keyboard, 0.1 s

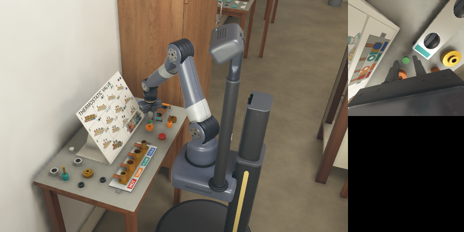R -97 1183 1577, 0 100 0, 83 0 55, 37. Base. Camera 1218, 2 59 81, 100 -3 0

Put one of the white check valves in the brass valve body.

> f1
